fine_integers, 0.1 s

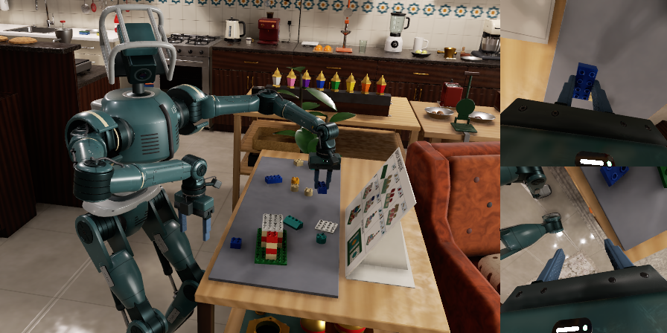R 354 -129 86, 0 0 -100, 100 0 0, 75. L 524 403 81, -1 0 -100, -86 -51 0, 30. Base. Camera 1108 -1067 811, -48 79 -39, 85 53 3
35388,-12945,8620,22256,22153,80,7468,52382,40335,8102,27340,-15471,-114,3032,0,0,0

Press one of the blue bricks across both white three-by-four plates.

35388,-12948,8616,22235,22153,73,7468,52416,35157,9103,27225,-15584,-99,1954,11,-13,-5
